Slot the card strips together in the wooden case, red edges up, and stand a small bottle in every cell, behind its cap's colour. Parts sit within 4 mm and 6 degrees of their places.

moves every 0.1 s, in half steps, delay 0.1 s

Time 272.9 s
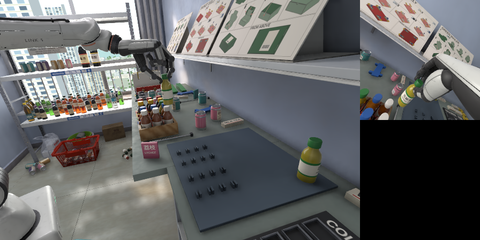C523 R477532433545589511587454519020t521543676i534584678m509585677r486561579l469559572e349498341

R434498587t501519494m500494498
R436502586
R440504577501498503500
R452510558
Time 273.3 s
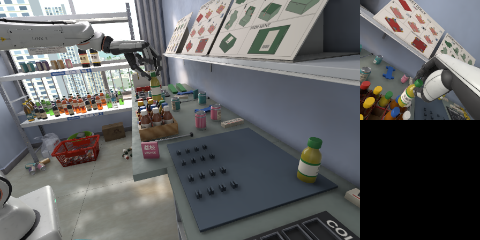C523 R463532451544589510587455519020t521543676i534584678m509585678r486561579l469559572e353499347

R469510537
R484508517
hold
hold
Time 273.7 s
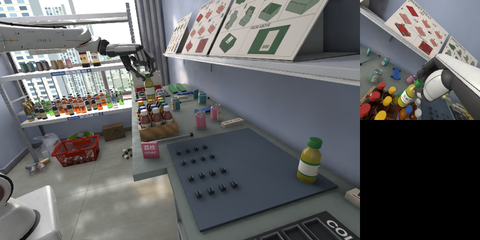C523 R457534459544589510587455519020t521543676i534584678m509585678r486561579l469559572e353499349

hold
hold
hold
R502498496
hold
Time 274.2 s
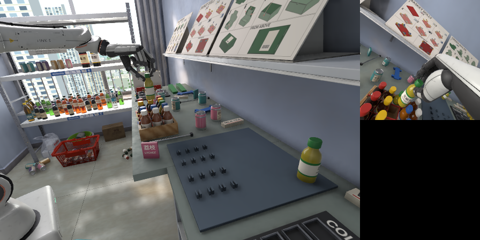C523 R457534459543590511587455519020t521543676i534584678m509585678r486561579l469559572e353499349

R502498496
hold
hold
Rt503519495
R497508497
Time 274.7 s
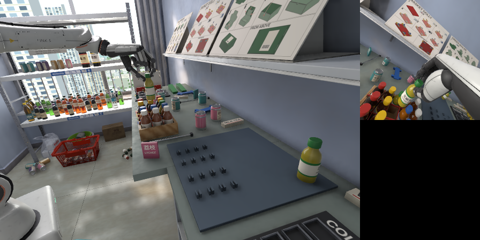C523 R458534459543590511587455519020t521544676i534584678m509585678r486561579l469559572e353499349

R497526497503500499500
R496548498
R498564499
R499570497
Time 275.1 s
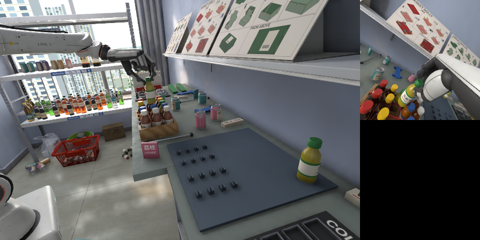C523 R457542459544589511587455519020t521543676i534585678m509585678r486561579l469559572e353499348

R499564497
R499558497
R501556498
R501556498
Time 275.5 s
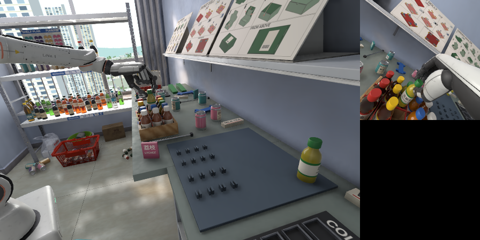C523 R457556459544589512587455519020t521543676i534585678m509585678r486561579l469559572e354499349

R499558497
R499550497
R499534497
R499516497
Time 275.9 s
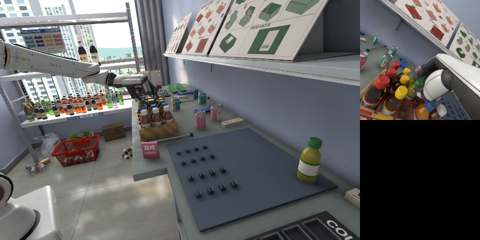C523 R457568459544589511587455519020t521543676i534585678m509585678r486561579l469559572e355499351

R499504497
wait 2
Rt501509498i499495499m500497499
Rt500499500i500499500m500499500
Ri500501500m500501500
R501496498t500499500i500501500m500502500
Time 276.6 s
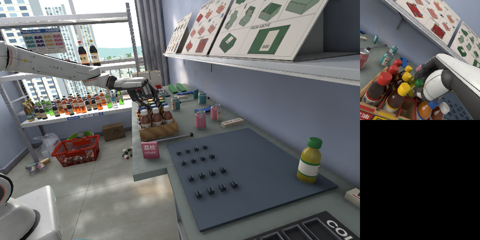C523 R457569459544589512587455519023t521542677i534586679m509586678r486561579l469559572e355499352

R501486498t500499500i500502500m500502500
R499472497t500498500i500503500m500503500
R499462497t500492500i500511500m500509500r500500504l501498504
R500460496t500492500i499511499r500498505
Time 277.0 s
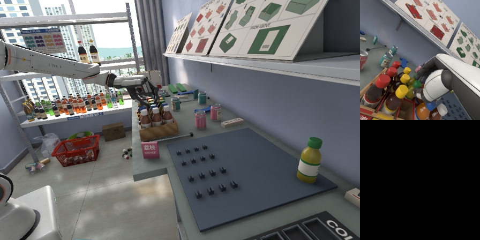C523 R457565459544589512587455519032t521538677i534591679m509591678r486560580l469559573e354499351

R507460483t500496500i499506499r500497510l501497508
R515460469t500501500l500499505
R531462450i500499500r500500505l500500504
R543464433t500502500r500500503l501500502
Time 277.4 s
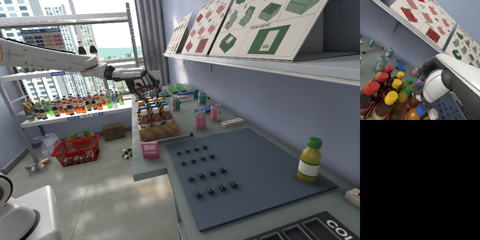C523 R461557453544589511587455519041t521535677i533597678m509597678r486558590l469556581e352499346

R554466416r500500503l501500502
R559470410501502498500l501500502
R562476409r500500502l500500502
R562480409l500499502
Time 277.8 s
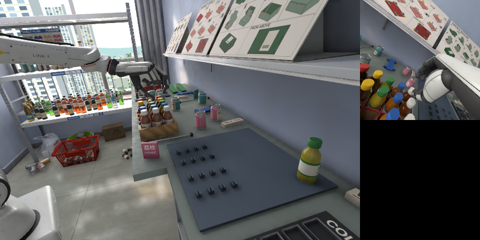C523 R473551434544589512587455518040t521536677i533597678m509597678r486558593l470556583e348499340

R563480409499502497500
R562480409
R562480409
R562482409499502497500
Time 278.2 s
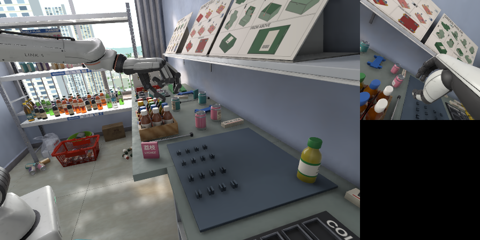C523 R487547415544589511587455518040t521536677i533597678m509597678r486557594l469555585e345499339

R563484409
R562484409500502496500
R562484409
R561488410
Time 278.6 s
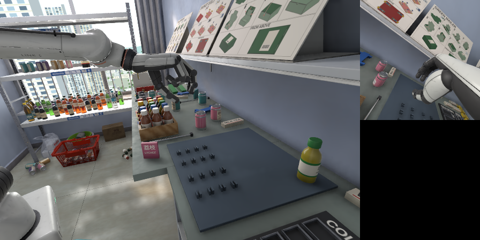C523 R501543396545588511587453518040t521536677i533597678m509597678r486557594l469555585e348499341

R564490408499502497500
R564494408
R564504408499502497500
R565514412
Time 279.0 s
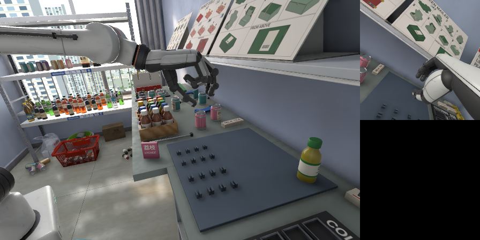C523 R516542376546588511586453518040t521536677i533597678m509597678r486557594l469555585e356499343

R566524415500504496500
R564532418
R564542423
R568550431
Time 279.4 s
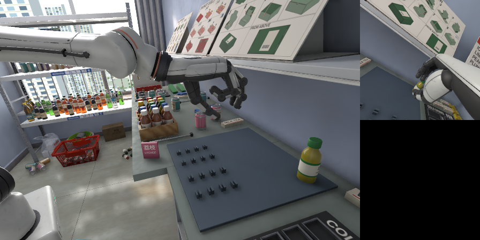C523 R530549358547588510586452516040t521536677i533597678m509597678r486557594l469555585e370501342

R568558441500502496500
R569562448
R573558461
R574550472
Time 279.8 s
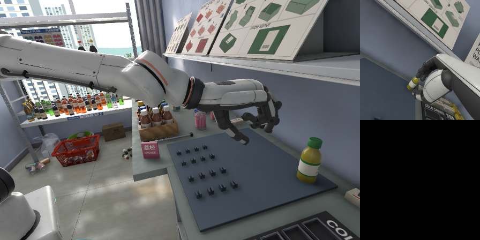C523 R546562346548587510586451516040t521536677i533597678m509597678r486557594l469555585e386506338

R576532484
R571510495
R560492501
R545486506
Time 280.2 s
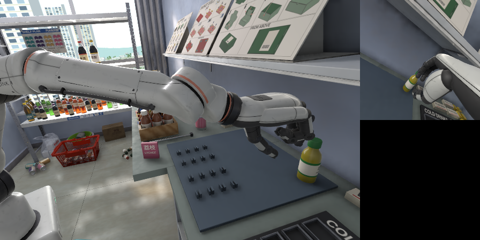C523 R562567342547588510586452516040t521536677i533597678m509597678r486557594l469555585e401515336

R523486507
hold
hold
hold
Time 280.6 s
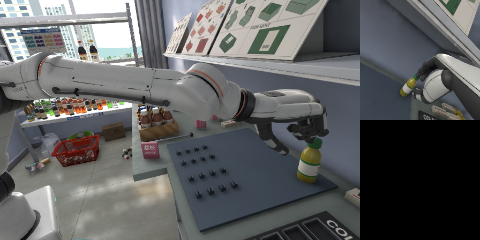C523 R565565343548587510586451516040t521536677i533597678m509597678r486557594l469555585e404517336

hold
R497498501
R497498503
R496496505
hold
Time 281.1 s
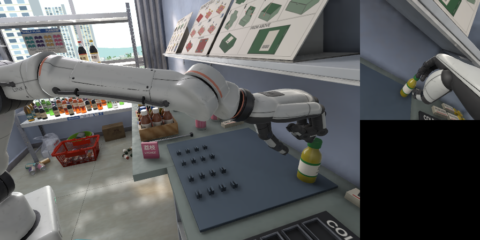C523 R565566344548587510585451516040t521536677i533597678m509597678r486557594l469555585e404517337

hold
hold
R516498502
R537500505
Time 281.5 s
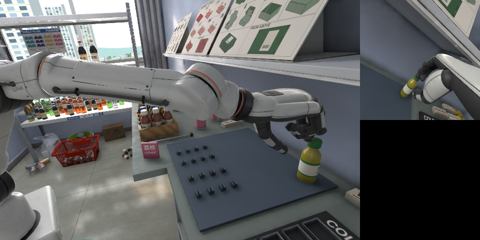C523 R566565344549587510585450516040t521536677i533597678m509597678r486557594l469555585e405518337

R551504508
R554500510
R547500506
R534504506
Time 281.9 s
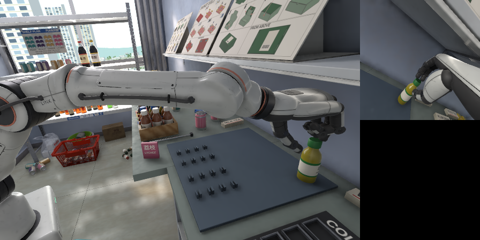C523 R578567345547588510586452516040t521536677i533597678m509597678r486557594l469555585e416529336

R517510505
R506514502
R500510500
hold
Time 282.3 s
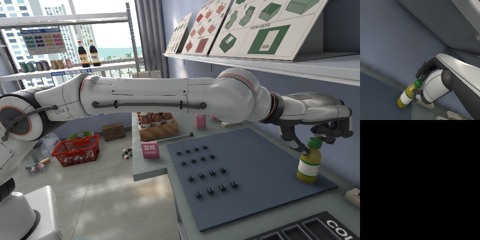C523 R581570346548587510586451516040t521536677i533597678m509597678r486557594l469555585e419532337

hold
R497496501
hold
Rt500506500i500496500m500494500
hold
Rt500501500i500496500m500494500
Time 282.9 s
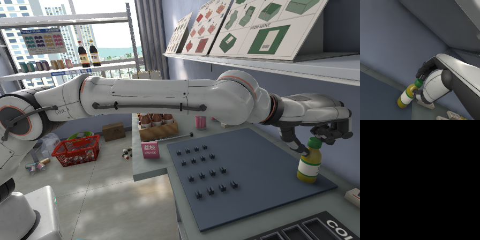C523 R581570346548587510585451516034t521539677i533595678m509594678r486557594l469555585e419532337

Ri500496500m500494500
Ri500496500m500494500
Ri500496500m500494500
Ri500496500m500499499
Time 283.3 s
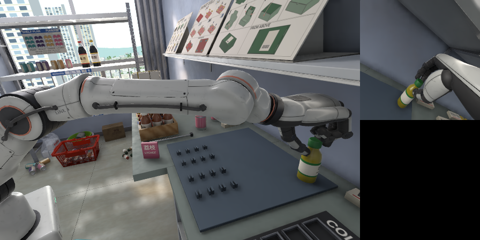C523 R581570346549587510585451516029t521537677i533590678m509587679r486557594l469555585e419531337

Ri500495500m500500499
Ri500495500
Rt501507499i500499499m500496499r500500499
Rt501514497i499497498m500493498r500500496l501501497
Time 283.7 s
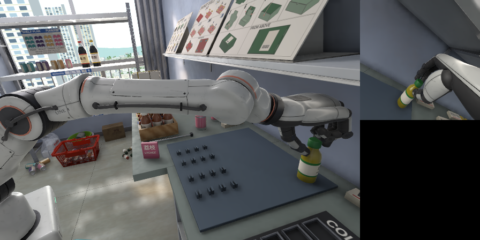C523 R581570346548587510585451516028t521537677i534586679m509586678r486557594l469555585e419532337

Rt502520495i498493497m499490496l501501496
Rt502519495i498491497r500500496
Rm499489496r500500496l501501496
R497492501i499491497m500490496r500500496
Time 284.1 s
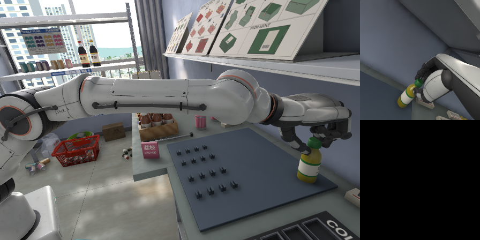C523 R580570346548587510586451516020t522543676i533586677m508584677r486557589l470556581e419532337

R497482501t501516496r500501496l501501497
R485476500m500492497r500501496l500501497
R466480499
R448488496t500515496i499493498m500493497r499501496l500501497
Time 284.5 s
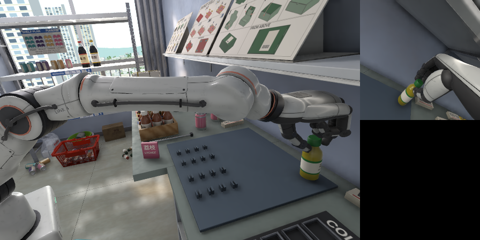C523 R579567346548587510586451516020t522542676i534585677m509583677r486558584l470558576e415528337

R436494493t500517496l500501497
R431496495r499501497
R428494496t501517495i498493498r500502498l500501498
R425492497m499492497
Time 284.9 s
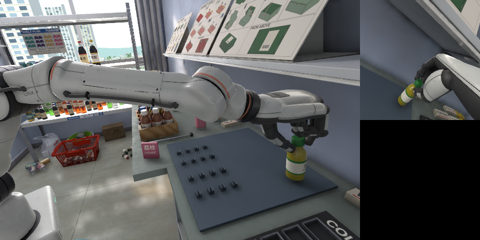C523 R566566345549586510585450515020t521542676i534585677m509583677r486559580l469559573e402516337

R418488499
R415478506
R410464515
R412452529
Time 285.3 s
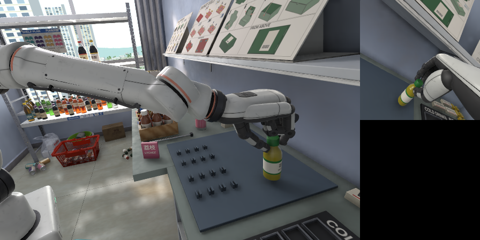C523 R549563345550586509585449515020t521543676i533585677m508583678r486560580l469560572e385506339

R415442543498498504500
R421438554
R425440562500498504500
R426448569500498504500
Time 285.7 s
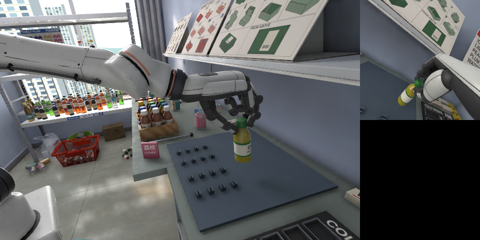C523 R531551355549586509585450516020t521543676i533585677m508583678r486560580l469560572e367500342

R426454573
R427460578498498504500
R428466580500498506500
R427472582
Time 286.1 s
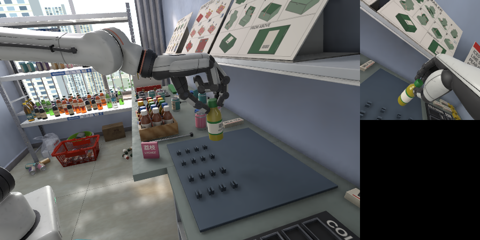C523 R515543371548587509586451517020t521543676i533585677m508583678r486560580l469560572e353499342

R428476585
R427476587t500516496
R428478585
R428480585500498504500
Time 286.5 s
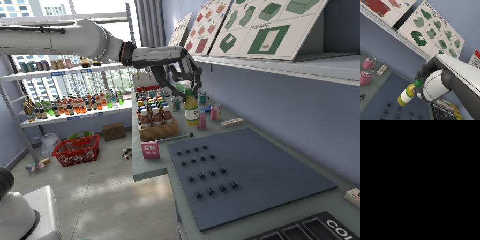C523 R499538390547588510586452517020t521542676i533585677m508583678r486560580l469560572e342499339

R430480586
R430480586
R429480588501498503500
R428482589
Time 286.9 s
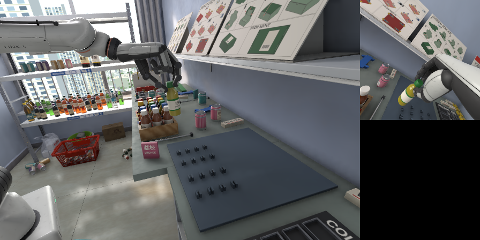C523 R484535408546588510587453517020t521542676i533585677m508583678r486560580l469560572e339499335

R429484588500498504500
R430486586
R429488588
R428490589
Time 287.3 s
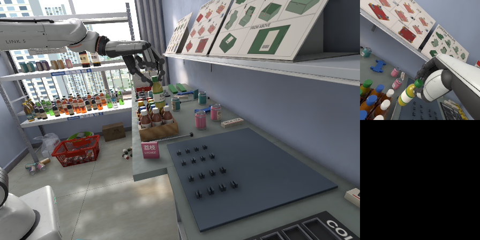C523 R468532427545589510587454518020t521542676i533585677m508583678r486560580l469560572e342499334

R429494588501498503500
R430498586
R433500583
R443502570
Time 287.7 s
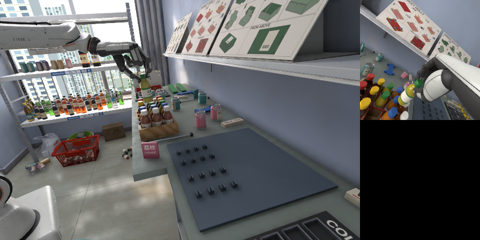C523 R453532445544589510587455518020t521542676i533585677m508583678r486560580l469560572e348499338

R457506551
R475506529
R491502511
hold
